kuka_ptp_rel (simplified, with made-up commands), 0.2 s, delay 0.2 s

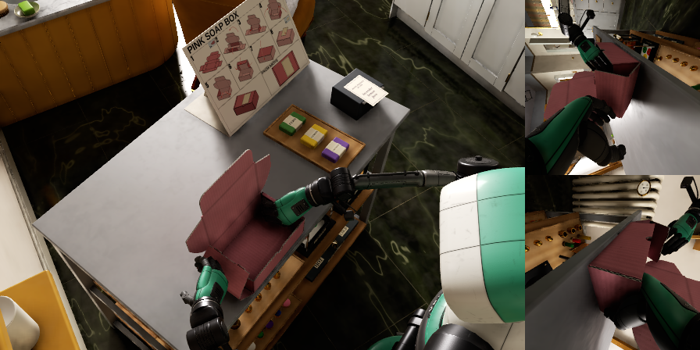R joints 42 44 -47 105 45 -37 -64, 599 -111 767, 80 -8 -60, 1 99 -12, 3, tips 15 36 124, 24 54 125, 3 54 124, -13 52 121, -27 52 109. L joints 31 47 -22 109 68 -47 -83, 594 188 831, 78 1 -63, -1 100 2, 51, tips 15 -14 124, 21 -80 125, 4 -80 125, -12 -80 121, -28 -82 109. Torso joints 179. Base. Camera 172 475 1904, 36 -47 -81, -80 -60 -1

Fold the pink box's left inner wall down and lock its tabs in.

R: GRIP(0.0)
L: PTP_REL {A1 1.53, A2 -2.15, A3 -1.90, A4 0.54, A5 -3.71, A6 -0.83, A7 3.00}
L: GRIP(51.1)
